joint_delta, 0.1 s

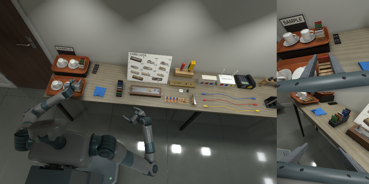R joints -20 43 21 129 -105 69 -32, 449 -347 46, 52 54 -66, 72 -69 0, 118. L joints 38 31 -50 116 2 -81 -126, 715 177 96, 85 2 -53, 0 -100 -5, 45. Torso joints 701. Base. Camera -106 -382 1427, 49 -2 -87, 7 -100 6

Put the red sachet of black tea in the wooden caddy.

L501500500499501500499512 B500500500
